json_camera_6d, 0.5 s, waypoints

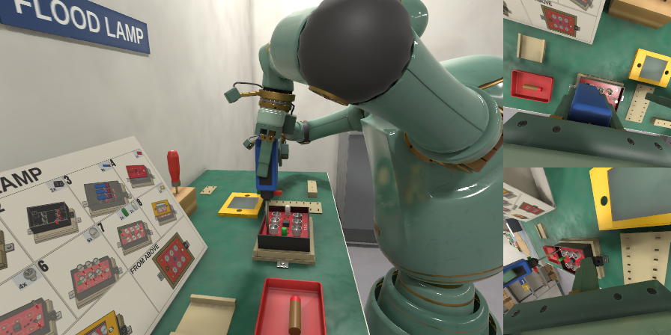R 56 38 796, -9 90 -43, 15 44 88, 0. L 26 -1 581, -15 94 30, 17 -28 94, 42. Base. Camera 1137, -3 -96 -27
{"right": {"position": [0.056, 0.038, 0.796], "rotation": [-0.984, -0.010, 0.176, 0.153, 0.442, 0.884], "gripper": 0.000}, "left": {"position": [0.026, -0.001, 0.581], "rotation": [-0.973, -0.193, 0.124, 0.175, -0.277, 0.945], "gripper": 0.042}, "base": [0.000, 0.000, 0.000]}

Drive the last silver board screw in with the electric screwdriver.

{"right": {"position": [0.055, 0.039, 0.796], "rotation": [-0.984, -0.009, 0.176, 0.154, 0.442, 0.884], "gripper": 0.000}, "left": {"position": [0.026, 0.007, 0.583], "rotation": [-0.974, -0.190, 0.126, 0.176, -0.278, 0.944], "gripper": 0.032}, "base": [0.000, 0.000, 0.000]}
